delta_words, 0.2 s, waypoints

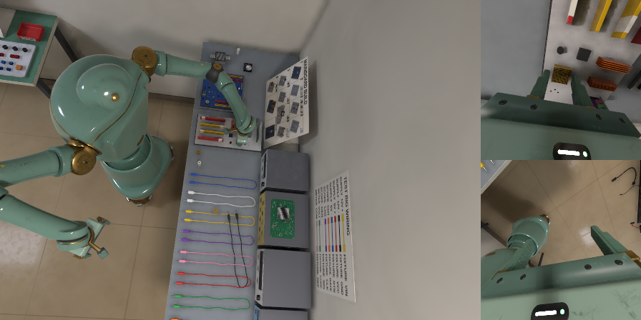R -359 1095 45, 0 100 0, -40 0 -92, 110. L 188 1330 550, 1 100 1, 7 -1 100, 42. Base. Camera 1371, 13 94 31, 99 -14 0

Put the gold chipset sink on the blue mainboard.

R right 0 tipaway 0 L right 1 down 13 tipright 1 B500500500
